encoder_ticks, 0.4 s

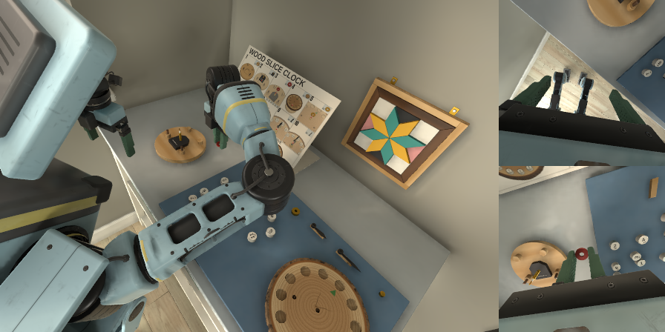R joints 144 39 -92 89 -77 99 -103, 577 -224 104, -1 0 -100, -45 -89 0, 23. L joints 148 10 -76 107 -65 100 -78, 370 -17 161, 0 0 -100, 0 -100 0, 110. Torso joints 225. Base. Camera 62 -487 624, 66 20 -73, 41 -91 12
3687,2491,1006,3055,1168,3175,879,23,3731,2163,1186,3269,1304,3187,1160,110,225,0,0,2048

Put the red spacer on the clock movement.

3669,2313,1026,2970,1170,3164,969,0,3729,2164,1185,3271,1303,3186,1160,110,226,0,0,2048
